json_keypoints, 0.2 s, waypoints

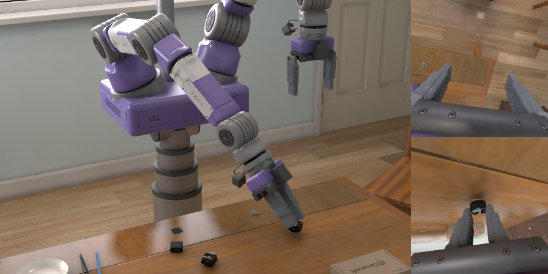R 700 -11 40, 55 32 -78, -50 87 0, 25. L 461 186 243, 0 0 -100, 0 100 0, 94. Camera 1715 -679 691, -85 39 -36, 42 91 -2
{"right": {"points": [634.7, -49.1, 132.7, 711.6, -30.7, 39.6, 689.0, 8.5, 39.7]}, "left": {"points": [460.6, 186.4, 363.5, 460.6, 243.5, 243.5, 460.6, 129.5, 243.4]}}

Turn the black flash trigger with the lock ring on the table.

{"right": {"points": [627.3, -39.4, 133.8, 705.1, -32.7, 40.4, 690.9, 5.9, 40.4]}, "left": {"points": [460.6, 186.6, 363.5, 460.6, 243.6, 243.5, 460.6, 129.6, 243.5]}}
